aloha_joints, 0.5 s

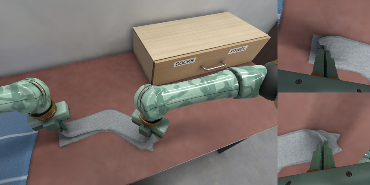R joints 85 19 -102 115 101 -98 160, 349 -36 42, 0 -1 -100, -51 -86 1, 3. L joints 74 67 -90 126 96 -93 114, 368 287 43, 1 1 -100, 42 -91 0, 3. Torso joints 305. Base. Head 0 52. Camera 154 0 533, 62 0 -79, 0 -100 0
[1.299, 1.167, -1.575, 2.200, 1.677, -1.627, 1.993, 0.02, 1.480, 0.334, -1.787, 2.016, 1.757, -1.707, 2.792, 0.02, 0.305, 0.000, 0.000, 0.000, 0.002, 0.907]

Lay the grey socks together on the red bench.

[1.238, 1.200, -1.591, 2.217, 1.590, -1.566, 1.972, 0.27, 1.436, 0.348, -1.823, 2.047, 1.682, -1.689, 2.820, 0.27, 0.305, 0.000, 0.000, 0.000, 0.001, 0.907]
